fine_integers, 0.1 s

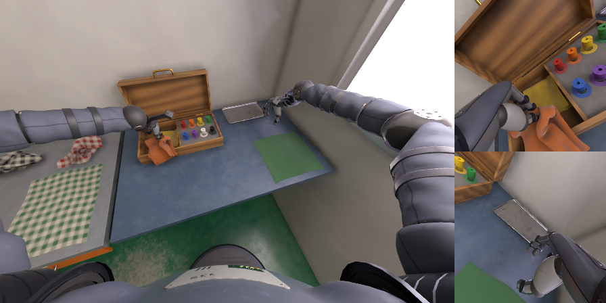R 723 -217 102, 0 0 -100, 91 41 0, 58, tips 15 11 124, 23 83 126, 6 83 125, -10 40 66, -22 40 59. L 600 307 92, -1 0 -100, -95 -32 1, 0, tips 14 -39 125, 24 -48 125, 6 -50 126, -10 -43 56, -22 -42 51. Base. Head 0 52. Camera 126 0 589, 62 0 -78, 0 -100 0
72268,-21698,10227,17064,26376,48,5753,1489,1057,12441,2343,8299,12558,618,8322,12499,-974,3989,6600,-2167,3955,5921,60002,30693,9208,25450,-18359,-64,0,1434,-3921,12488,2432,-4776,12493,622,-4967,12581,-1013,-4307,5596,-2197,-4194,5082,0,0,0,-8,9012

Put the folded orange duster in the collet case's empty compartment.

72248,-21705,10197,17063,26384,46,5734,1478,1083,12399,2341,8318,12559,614,8328,12495,-978,3990,6601,-2153,3955,5932,61911,31303,8597,25483,-18362,-17,0,2007,-7928,10252,1743,-3001,11600,449,-3138,11404,-1066,-4265,5569,-2157,-4193,5077,1,0,0,-12,9008
